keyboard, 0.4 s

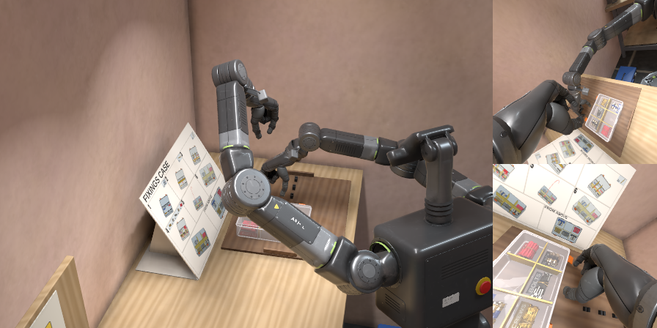R 73 1135 1572, -3 98 -17, -93 3 36, 32, tips 16 14 124, 15 79 126, 6 43 74, -10 40 66, -21 39 60. L 41 836 1431, 0 100 0, -75 0 -66, 12, tips 15 -28 124, 15 -66 125, 6 -43 74, -10 -40 66, -21 -39 60. Camera 1221, -1 55 84, 100 1 0

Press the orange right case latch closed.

R> a14 f14 w6 i1 q7 j3 x1 L> x1
